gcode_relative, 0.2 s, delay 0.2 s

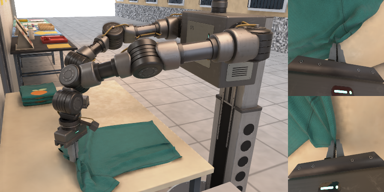R 649 -154 33, 0 0 -100, 92 -38 0, 5. L 688 180 57, 0 0 -100, 68 73 0, 2. Base. Camera 701 972 583, -30 -88 -36, -95 31 1

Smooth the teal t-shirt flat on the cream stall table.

T1 G91 G1 X-0.5 Y0.1 Z-4.8 A0.0 B0.0 C0.0 S6.7
T2 G91 G1 X0.9 Y0.9 Z-12.7 A0.0 B0.0 C0.0 S0.0
